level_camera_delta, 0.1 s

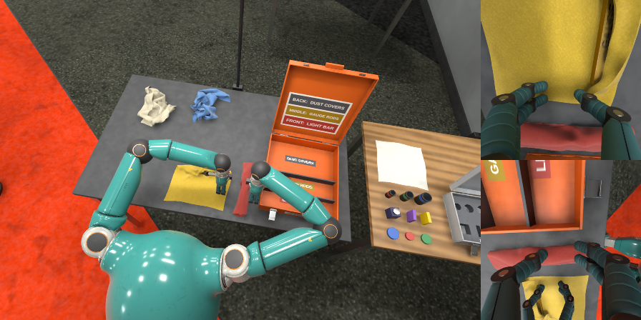R 112 1030 372, 1 100 -1, -18 0 -98, 40, tips 0 -29 146, 12 28 147, -12 28 147. L -30 1100 434, 1 100 -1, 18 0 98, 40, tips 0 29 146, 12 -28 146, -12 -28 147. Base. Camera 1124, 4 89 46, 100 -5 0

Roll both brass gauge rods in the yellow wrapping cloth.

R494501505501500507499t500499500i500500500m500500500 L496487501499500492500t500500499i500500500m500500500 B500500500
